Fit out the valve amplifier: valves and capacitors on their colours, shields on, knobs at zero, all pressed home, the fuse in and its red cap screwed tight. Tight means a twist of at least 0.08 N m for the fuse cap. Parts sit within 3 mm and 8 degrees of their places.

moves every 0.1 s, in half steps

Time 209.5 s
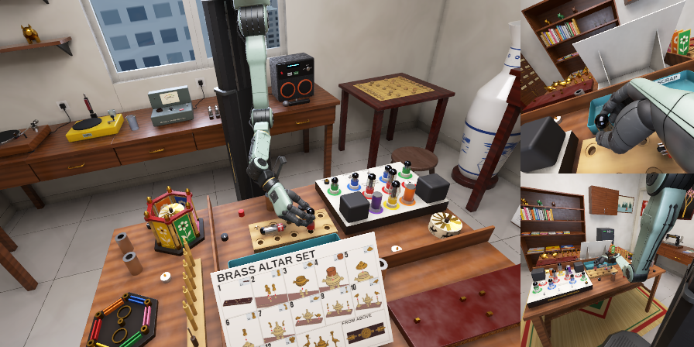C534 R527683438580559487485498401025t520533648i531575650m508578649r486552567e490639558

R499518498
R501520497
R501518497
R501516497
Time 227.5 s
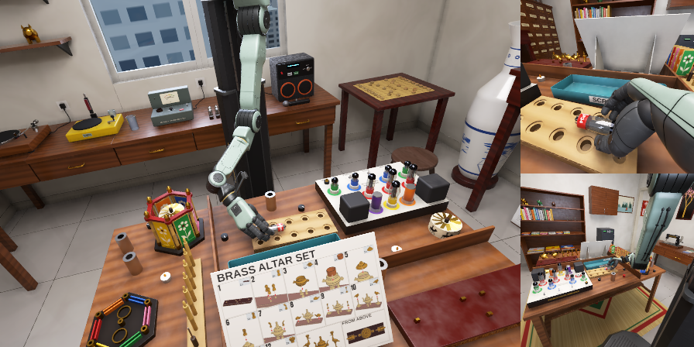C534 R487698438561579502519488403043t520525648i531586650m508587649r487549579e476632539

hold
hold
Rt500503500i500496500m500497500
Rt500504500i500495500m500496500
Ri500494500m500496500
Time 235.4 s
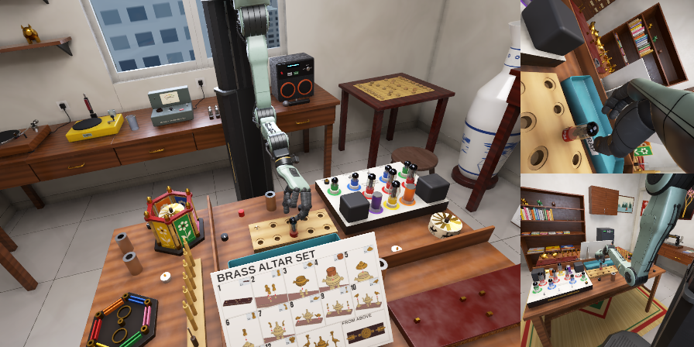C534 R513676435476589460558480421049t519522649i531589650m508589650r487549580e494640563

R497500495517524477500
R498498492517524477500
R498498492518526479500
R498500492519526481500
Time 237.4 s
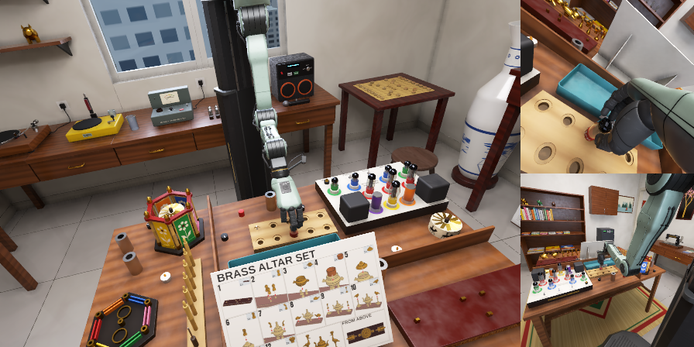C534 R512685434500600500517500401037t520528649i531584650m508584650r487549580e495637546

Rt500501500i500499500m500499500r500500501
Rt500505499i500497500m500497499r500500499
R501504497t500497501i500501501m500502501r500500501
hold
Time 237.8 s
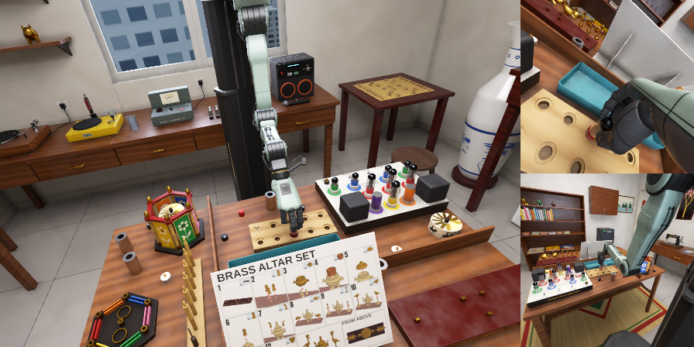C534 R512686434500600500517500401032t520531648i531582650m508582649r487549579e495637547

Rt500498500i500501500m500501500
Rt500503500i500496500m500496500
Rt500505500i500494500m500495500
hold
Rt500504500i500494500m500495500
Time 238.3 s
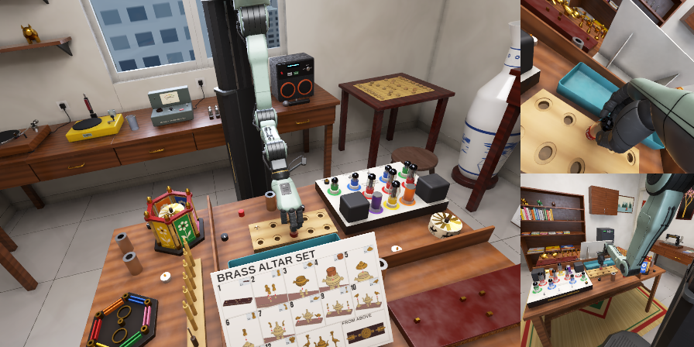C534 R512686434500600500517500401027t520533649i531578650m508579650r487549580e495637547

Rt500499500i500494500m500495500
Rt500507499i500496499m500497499
Rt502522493i499491496m499492496r500500497
Rt504536486i498486494m499487493r500500496
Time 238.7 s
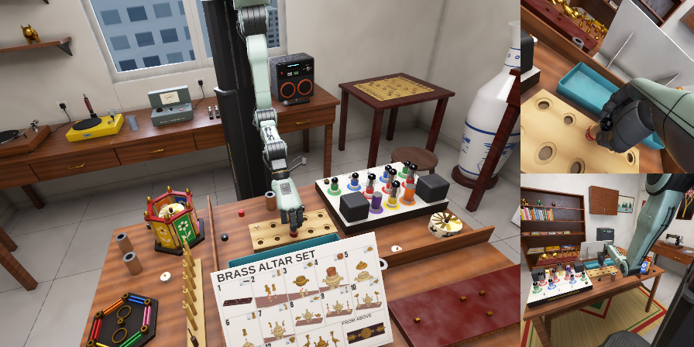C534 R512686434500600500517500401023t519534649i531575650m508576650r487549579e495637547

R501494497t504537485i497484494m499484493
R502480499i497482494m499483493r500500497
R502456499500498500500m499482492r500500497
R505432502500496500500i497481493r500500497
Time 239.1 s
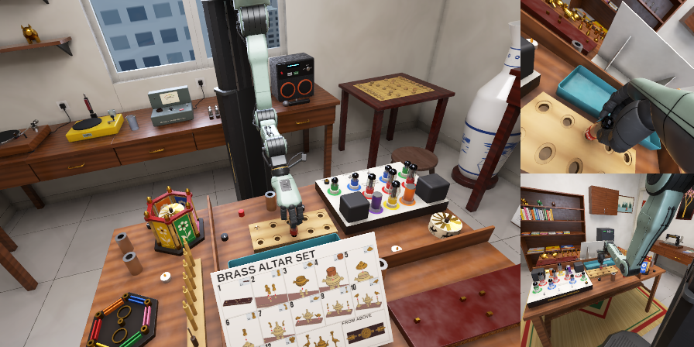C534 R512681434500600500517500402021t520537648i531576650m508577650r487549574e495637546

R517430507500488500500r500501497
R535444515501478502500r500501497
R548458522501472502500
R555470527502466499500r500501497
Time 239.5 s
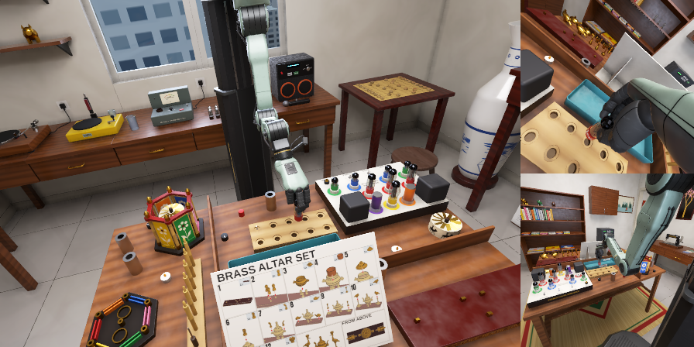C534 R519667438499600499532500405021t520537648i531576650m508577650r487550571e496636545

R559476530502464499500
R559478530502464499500
R556478529502464499500r500501498
R559476530502462499500
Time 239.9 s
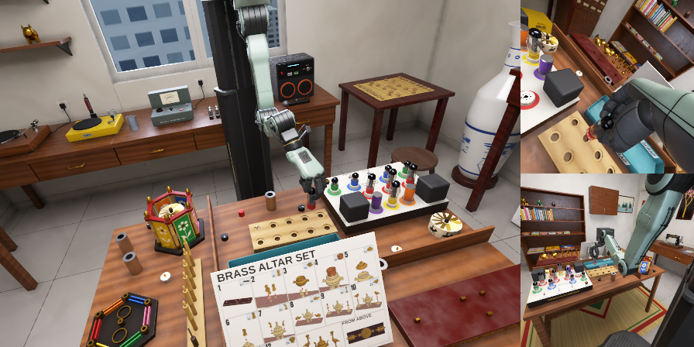C534 R532661445499600500556500417021t520537648i531576650m508577650r487551568e497636545

R559476530502462499500
R559478530502464499500
R559476530502464499500
R559476530502464499500
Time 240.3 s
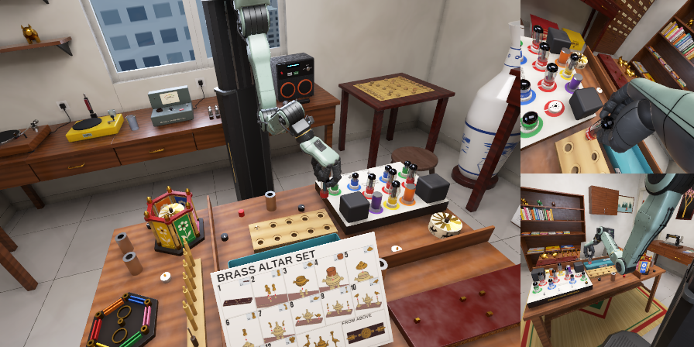C534 R545655453499600500577500437021t520537648i531576650m508577650r487551567e500635542

R558484528502464499500
R558494528501462497500
R558514528501462497500
R556538529502464499500
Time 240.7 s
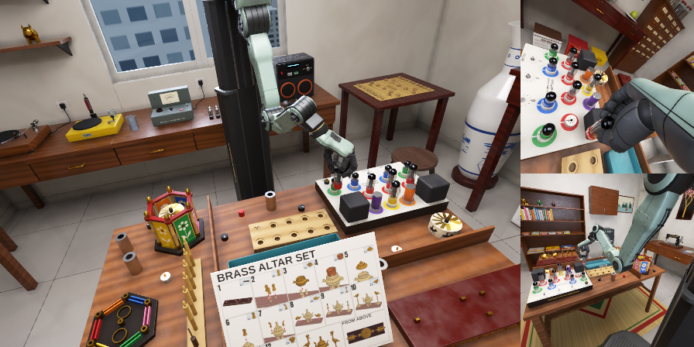C534 R558653460500600499592500461021t520537648i531576650m508577650r487551567e504633540

R552554529502466499500
R547560525502468499500
R535552520501476497500
R519536510501484497500
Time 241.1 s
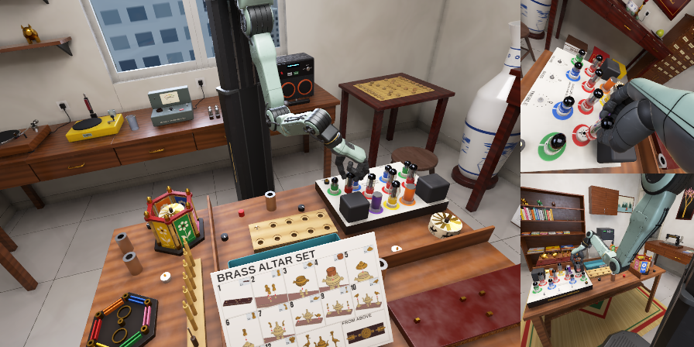C534 R570665467499600500599501484021t520537648i531576650m508577650r487551567e506633540

R505520504
hold
hold
hold
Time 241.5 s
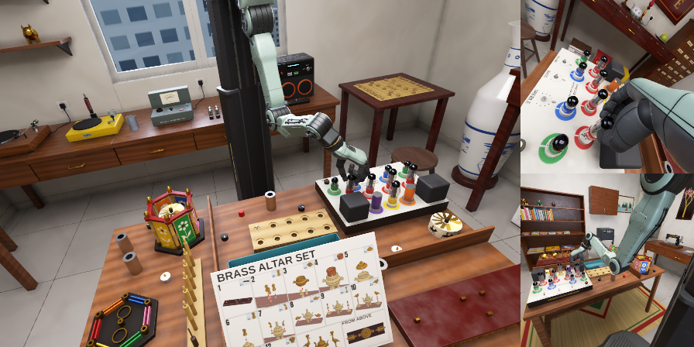C534 R570667467500600500599500487021t520537648i531576650m508577650r487551567e506634541

hold
hold
hold
R505504497500498500500
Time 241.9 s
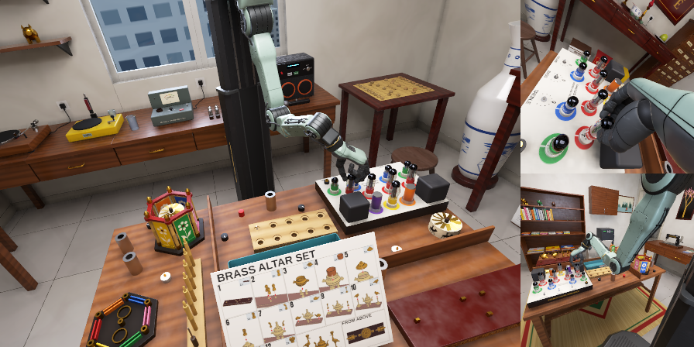C534 R571667468500600500599500487021t520537648i531576650m508577650r487551567e506634541

hold
hold
hold
hold
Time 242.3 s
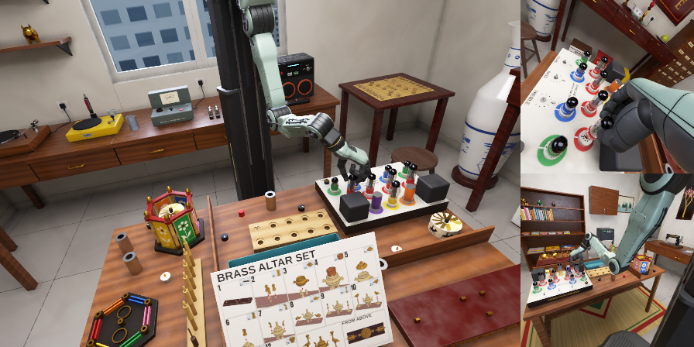C534 R572668467500600500599500488021t520537648i531576650m508577650r487551567e506634541

R491506500497504499500
R488508504496506497500
R493512504496502497500
R497516499
